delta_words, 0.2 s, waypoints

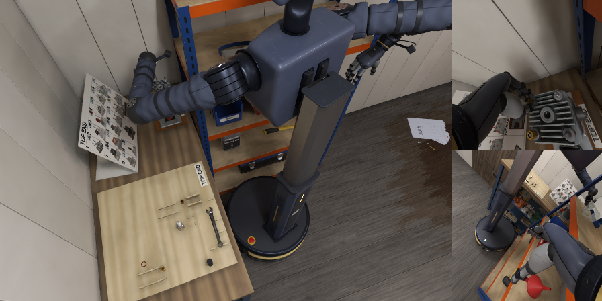R 570 893 963, 0 100 0, -88 0 -47, 96, tips 15 -12 123, 21 106 124, 4 106 125, -13 107 122, -28 104 102. L -397 951 1039, 0 100 -1, 59 0 -81, 5, tips 15 -33 124, 24 -55 126, 6 -52 124, -10 -41 65, -21 -39 59. Base. Camera 1135, -3 83 55, 100 4 0

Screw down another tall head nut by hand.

R down 1 tipaway 0t500500500i500500500m500500500r500500500 L left 1 up 2 away 1 tipaway 1 cw 17 close 5t504468487i495520491m499513494r500500496l501499496 B500500500
